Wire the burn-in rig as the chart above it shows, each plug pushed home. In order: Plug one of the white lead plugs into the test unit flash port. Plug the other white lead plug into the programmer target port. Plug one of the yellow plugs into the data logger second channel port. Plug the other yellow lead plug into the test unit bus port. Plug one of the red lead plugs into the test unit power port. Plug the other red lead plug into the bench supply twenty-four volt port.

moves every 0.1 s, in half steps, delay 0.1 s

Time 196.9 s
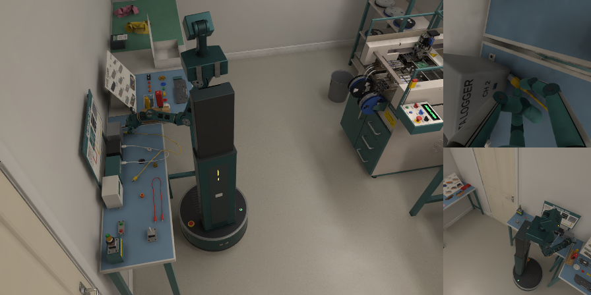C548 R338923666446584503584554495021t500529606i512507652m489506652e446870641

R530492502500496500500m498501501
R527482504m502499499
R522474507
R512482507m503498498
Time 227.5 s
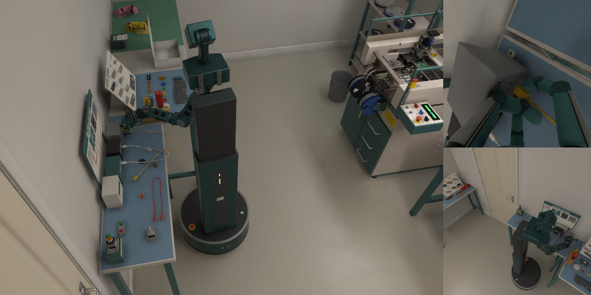C548 R329919662444582493582557510030t500529605i517510648m482510648e435872642

Rt500500502m499500502
hold
R501500502t500499501
R513498501t500499500
R527494504t500499499
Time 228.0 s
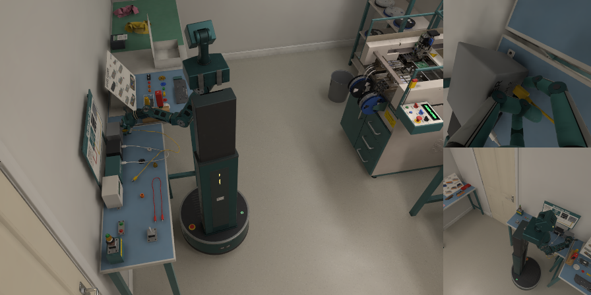C548 R330919662444582493582557510032t500529608i519511652m481511651e436872642

R533494507t500500499m500500501
R530494506i500500501
R518496502
R507500500
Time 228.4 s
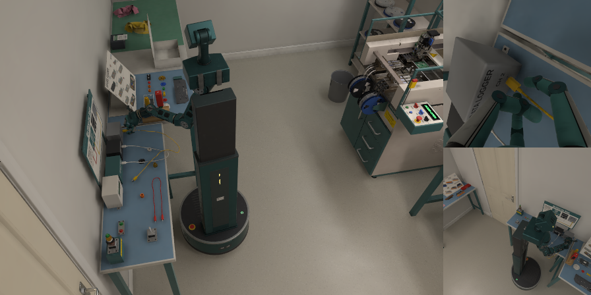C548 R336917663444582493582557510032t500529607i519511652m481511652e441874640

hold
hold
hold
hold
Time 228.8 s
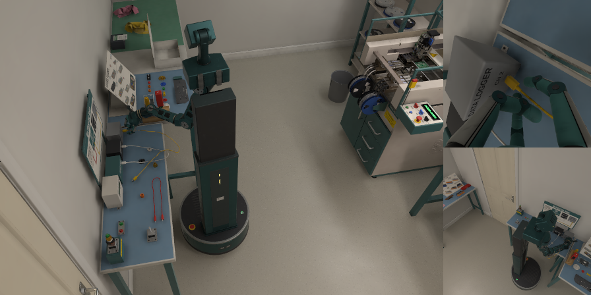C548 R336918663444582493582557510032t500529607i519511653m481511652e442874640

Ri484491495m516491496
Ri478487487m522487487
Ri478487486m522487486
Ri479488484m521488484
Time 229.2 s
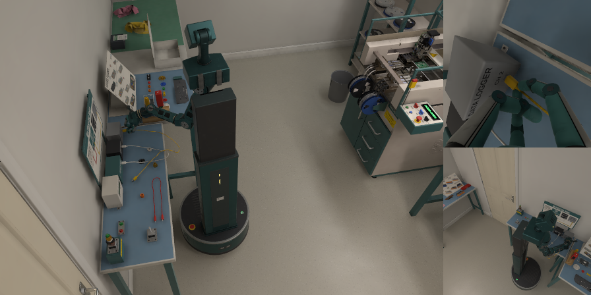C548 R336918663444582493582557510017t500529607i509505649m491505649e442874640

Ri480488484m520488484
hold
R498498501
Rt500500499
hold
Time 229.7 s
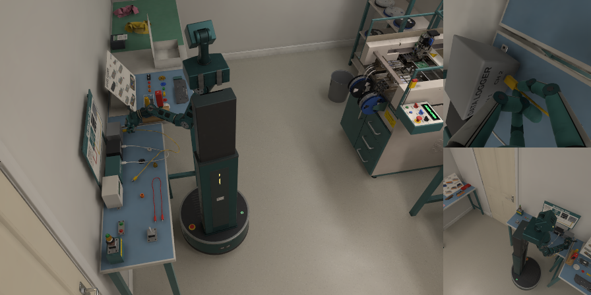C548 R336918663444582493582557510016t500529606i508505648m491505648e442875640

hold
R494500502
R491500501
hold
hold
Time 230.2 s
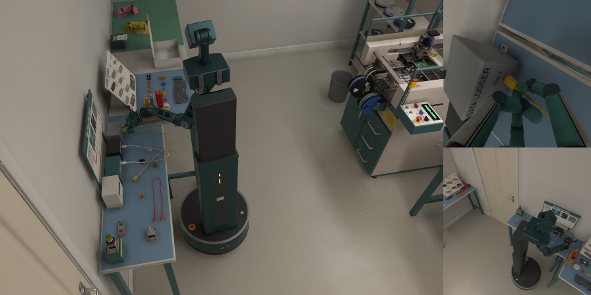C548 R336918663444583492582556510016t500529606i508505648m491505648e441874641

hold
R488496501
R484496501
R478496500
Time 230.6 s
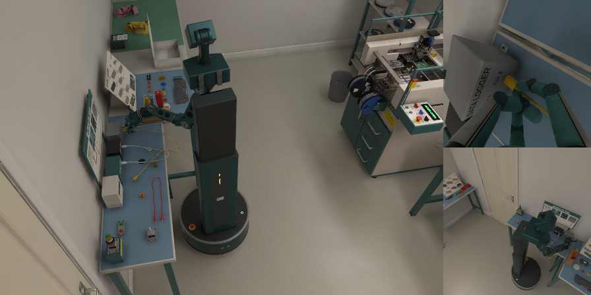C548 R336918663444583492582556510016t500529606i508505648m491505648e441874641

R476496499
R474494498
R476494499
R477494498
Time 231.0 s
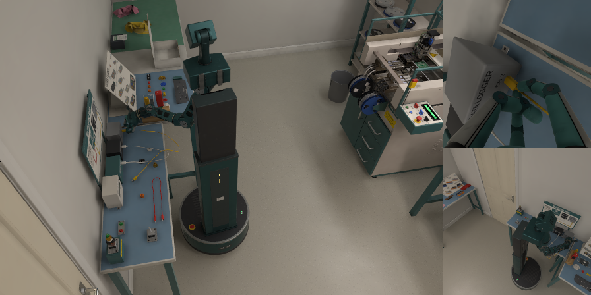C548 R334918663445583492582556510017t500529606i508505648m490506649e439874641

hold
hold
hold
hold
R486498500
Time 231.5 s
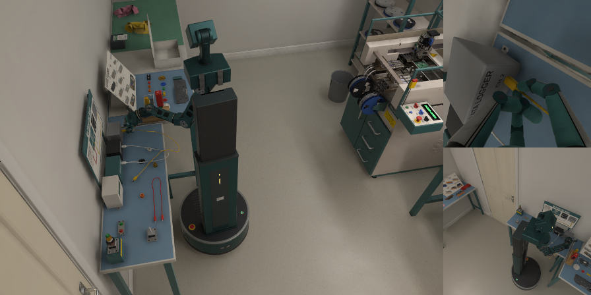C548 R334918663445583493582556510017t500529606i508505648m490506648e439873641

R494500502
R496500501
hold
hold
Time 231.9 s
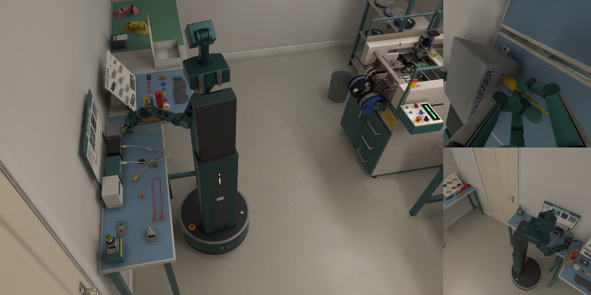C548 R334918663444583493582556511017t500529606i508505648m490506648e440874641

Rt500500501i497498496m504497495
Ri511506498m489506498
hold
R497500499i511506498m489506498
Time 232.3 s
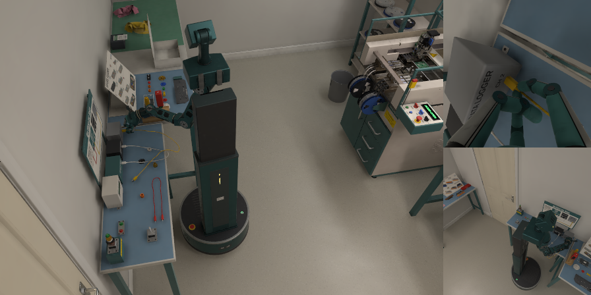C548 R334918663444582493582557511022t500529607i512507646m487508646e440874641

Ri508505503m491505502
Rt500500499i503502505m498501504
Ri498499505m503499505
Ri498499504m504498504
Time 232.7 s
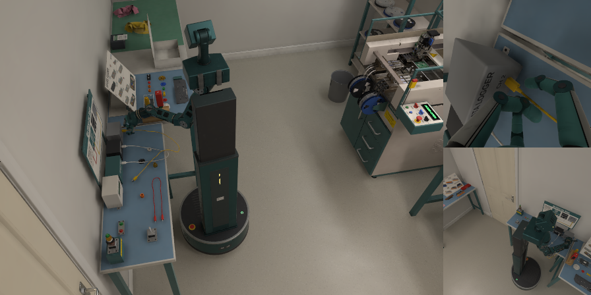C548 R334918663444582493582557510037t500529606i522512649m477513649e440874641

Ri498499502
hold
Rt500500501m501500501
hold
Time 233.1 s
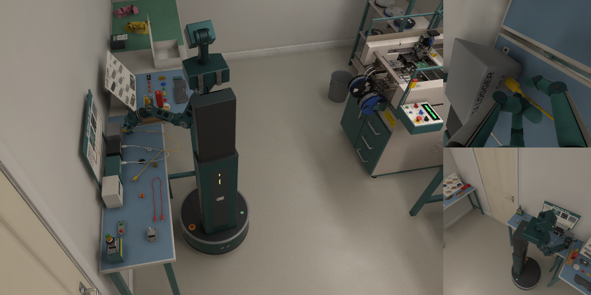C548 R334918663444582493582557510032t500529606i519511652m481511652e440874641

R503496501499500503500
R514474503499496513500
R525446505501492523500
R532418501507492532500
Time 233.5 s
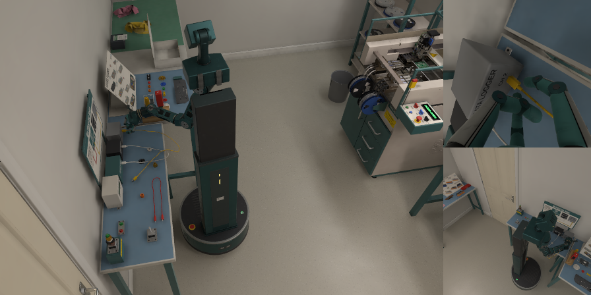C548 R336913664437577491576563512032t500529607i519511652m481511653e444875640

R530398495513496537500
R528384491517500539500
R525378491518502541500
R523386487503506541500
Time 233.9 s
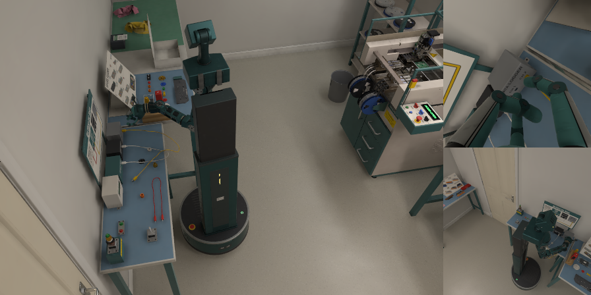C548 R341889663419558498556580521032t500529607i519511652m481511653e455878635

R520400487481508539500
R515436490458506530500
R507468493441504520500
R503490493434504513500
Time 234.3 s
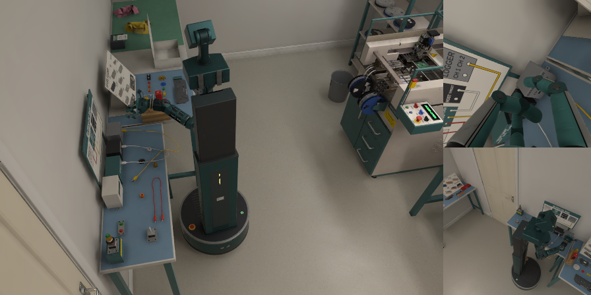C548 R345874660408538490538592496032t500529607i519511652m481511653e460879632

R500498493432502507500
R502504492433500504500
R502502492433500504500
R502502492432500502500
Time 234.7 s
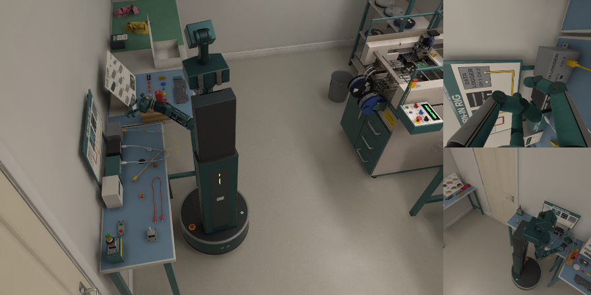C548 R345874658407526475535581453032t500529607i519511652m481511653e462880631

R502502492432498502500
R502502492432498502500
R502502492435500503500
R501504490433500504500
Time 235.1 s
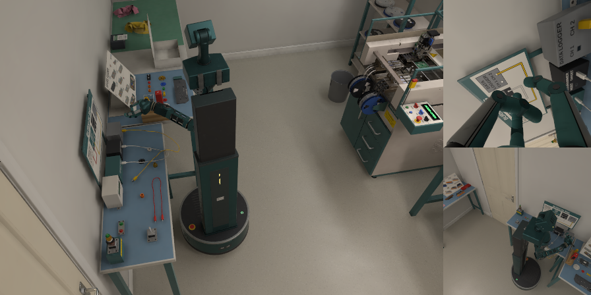C548 R345874656407509465535549420032t500529607i519511652m481511653e463880630

R501504490431500505500
R502502492432500507500
R502502489435500507500
R502504489433500508500
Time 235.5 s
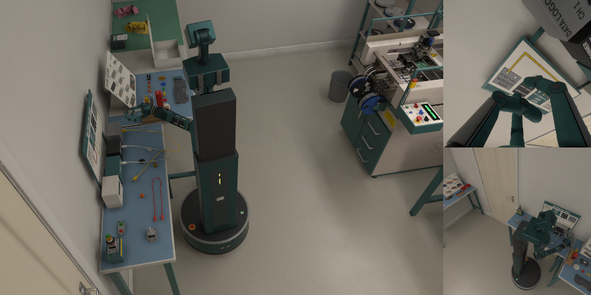C548 R345874654407488466534507406032t500529607i519511652m481511653e465880629

R501504487433500508500
R501504487433502508500
R501502487435502510500
R501504487434502513500
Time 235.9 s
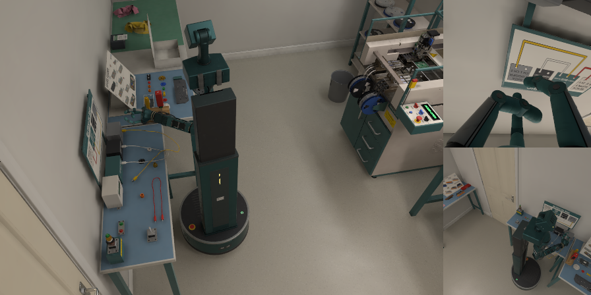C548 R346874652408468477534464413032t500529607i519511652m481511653e467880628

R500504486433504515500
R502502484435504517500
R503500486435504517500
R501502487432504517500
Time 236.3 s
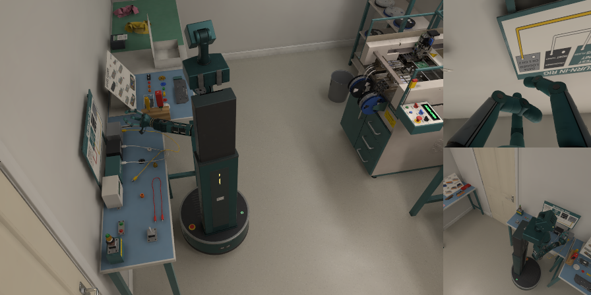C548 R346873650412452499538432437032t500529607i519511652m481511653e468880627

R500502486433504518500
R500500486435504517500
R503500486435504517500
R503498486433504515500
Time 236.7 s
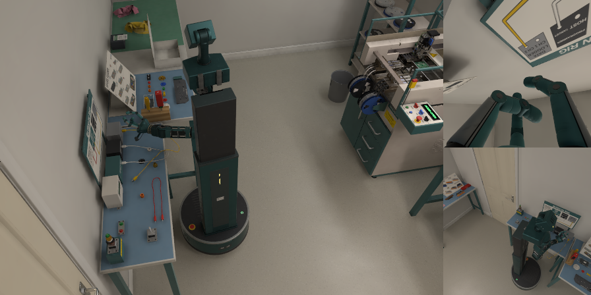C548 R347874648419448526546415473032t500529607i519511652m481511653e467880627

R500498486434504513500
R500498486433504511500
R500498486433502508500
R501496487434502505500
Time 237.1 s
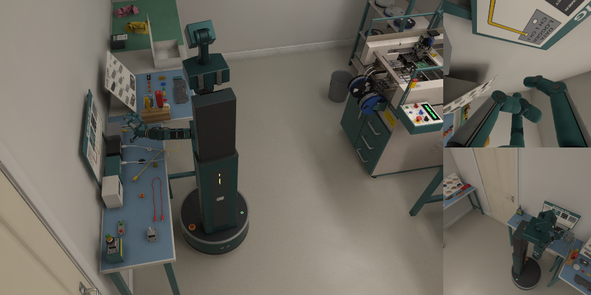C548 R347874645424461551552416514032t500529607i519511652m481511653e466880627

R501494487434500505500
R502496489433500504500
R502496492433498501500
R501496490432496499500
